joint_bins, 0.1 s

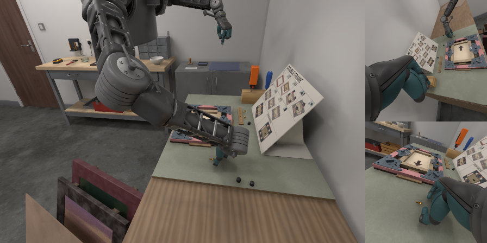R joints 39 53 -77 76 114 -56 -77, 394 -273 862, -29 4 -96, 15 99 -1, 15, tips 17 26 106, 17 68 108, 6 44 74, -10 40 66. L joints 67 105 -76 122 118 -52 -49, 380 401 1193, 0 0 -100, -58 82 0, 0, tips 21 -44 80, 17 -48 125, 6 -44 75, -10 -40 66. Torso joints 547. Base. Camera 402 -859 1392, -20 83 -52, 98 20 -5

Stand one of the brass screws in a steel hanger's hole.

125 130 130 129 132 134 136 40 128 128 128 128 128 128 128 128 128 128 128 128 128 128 128 128 128 128 128 0 128 128 128 128 128 128 128 128 128 128 128 128 128 128 128 128
